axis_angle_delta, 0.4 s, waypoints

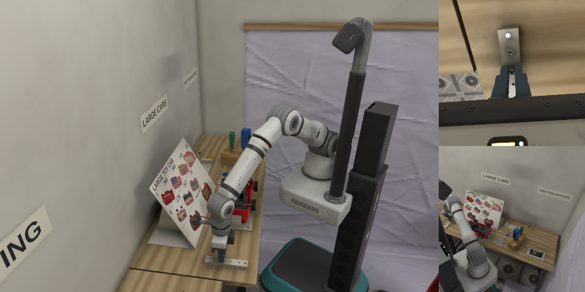R 119 661 37, 0 0 -100, 50 -87 0, 9. Camera -390 1251 867, 58 -68 -45, -76 -64 -2

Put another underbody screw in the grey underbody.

position: 0.0 0.0 0.0; rotation: 0.62 0.77 0.15 0.4; gripper: 0.5
